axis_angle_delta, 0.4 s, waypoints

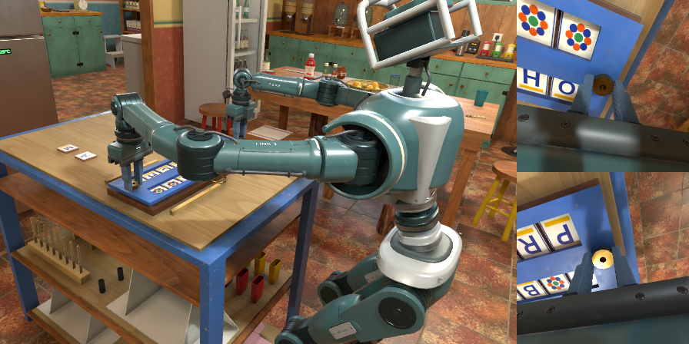R 602 -98 73, 0 0 -100, 1 -100 0, 27. L 576 381 73, 1 0 -100, -17 99 0, 27. Base. Camera -190 925 557, 51 -74 -43, -81 -59 7

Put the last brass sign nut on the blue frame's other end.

right position: 0.0 0.0 0.0; rotation: -0.34 -0.66 -0.67 0.1; gripper: 1.8
left rotation: -0.09 0.17 -0.98 0.2; gripper: 3.8
base: 0.0 0.0 0.0
